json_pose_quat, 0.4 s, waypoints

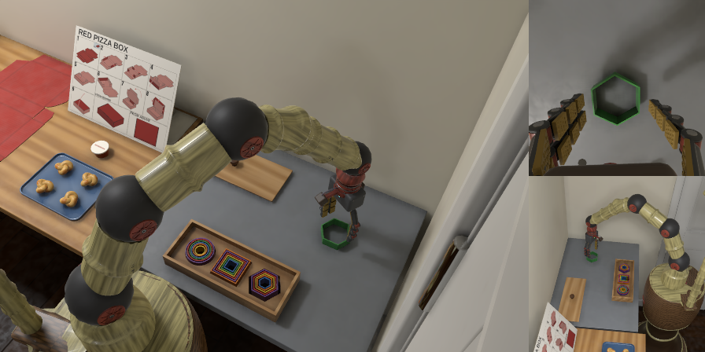R 539 -384 68, -1 1 -100, -62 -78 0, 92. Base. Camera -272 -452 1253, 59 21 -78, 34 -94 0
{"arm": {"position": [0.539, -0.384, 0.068], "rotation": [0.002, -0.944, 0.329, 0.006], "gripper": 0.092}, "base": [0.000, 0.000, 0.000]}

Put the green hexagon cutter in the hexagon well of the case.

{"arm": {"position": [0.539, -0.381, 0.044], "rotation": [0.002, -0.944, 0.329, 0.004]}}
